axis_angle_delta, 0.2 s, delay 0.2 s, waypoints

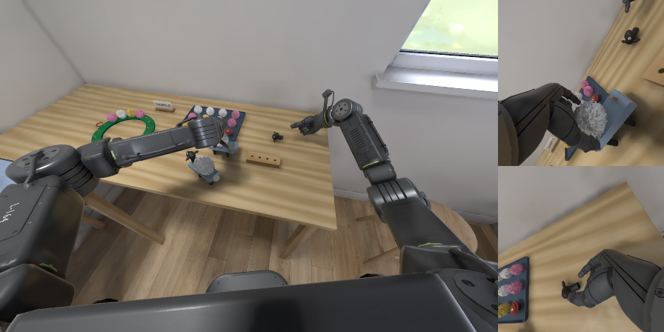R 661 -233 73, 14 91 -39, 61 -39 -69, 18, tips 13 18 105, 13 61 106, 5 36 62, -8 34 56, -18 33 50. L 599 68 94, 34 21 -92, -89 39 -24, 46, tips 12 1 105, 12 -79 106, 5 -36 59, -9 -35 51, -18 -33 46. Base. Camera 129 -7 517, 61 -5 -79, -8 -100 0

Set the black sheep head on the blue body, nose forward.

right position: -0.1 0.5 0.1; rotation: -0.81 -0.41 0.42 7.4; gripper: 2.9; thumb: 0.0 -0.8 0.0; index: 0.0 0.7 0.0; middle: 0.0 0.0 0.0; ring: 0.0 0.0 0.0; little: 0.0 0.0 0.0
left position: 0.5 0.5 3.3; rotation: -0.55 -0.58 0.61 0.9; gripper: 4.9; thumb: 0.0 0.1 0.0; index: 0.0 -0.2 0.0; middle: 0.0 0.0 0.3; ring: 0.0 0.1 0.3; little: 0.0 0.0 0.1
base: 0.1 0.0 0.0
